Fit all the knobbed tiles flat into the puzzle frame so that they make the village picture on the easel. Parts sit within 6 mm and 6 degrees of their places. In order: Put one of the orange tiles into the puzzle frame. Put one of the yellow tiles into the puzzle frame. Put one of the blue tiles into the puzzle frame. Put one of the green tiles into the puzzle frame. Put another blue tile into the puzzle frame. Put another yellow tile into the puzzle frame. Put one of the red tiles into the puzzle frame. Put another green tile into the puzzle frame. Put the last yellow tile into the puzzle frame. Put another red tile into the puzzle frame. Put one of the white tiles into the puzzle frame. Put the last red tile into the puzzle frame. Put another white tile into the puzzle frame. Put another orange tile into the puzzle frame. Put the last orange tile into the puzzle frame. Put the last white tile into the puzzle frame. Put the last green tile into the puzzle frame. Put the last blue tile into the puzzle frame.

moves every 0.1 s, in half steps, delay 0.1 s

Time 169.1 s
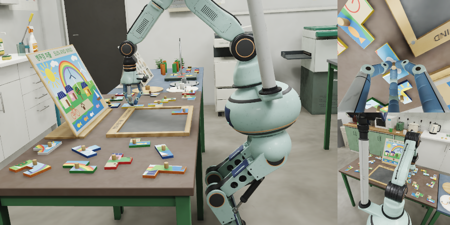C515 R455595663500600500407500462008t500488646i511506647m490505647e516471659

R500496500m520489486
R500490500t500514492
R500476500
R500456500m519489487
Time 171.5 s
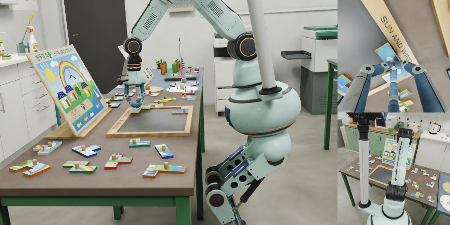C515 R464590631500600499464501593006t500489646i510506646m491505646e523465645

R500504500503498500500
R500508500505496496500
R498510499m520490487
R497512500
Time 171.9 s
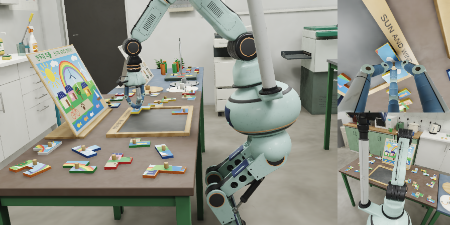C515 R464591631501600501463499593006t500489646i510506646m491505646e522466645

R498512503500498500500
R496510505
hold
hold
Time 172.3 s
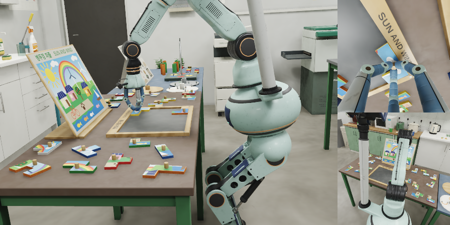C515 R463594631502600502462499592006t500489646i510506646m491505646e520468645

hold
Rt500511494i486491491m515493491
Rt500504498i495497497m505497497
Rt500499500i501500500m499500500
Rt500497500i502502500m497501500
Rt500495500i504502500m496502500
Rt500493500i505503500m493504500
Rt500496500m495504500
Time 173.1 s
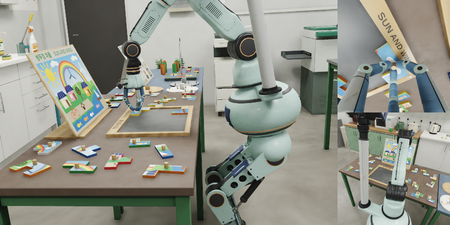C515 R463594631502600502462499592015t500484646i514508646m487507646e520468645

Rm497502500
R500498500
R500486500
R499474502500502500500
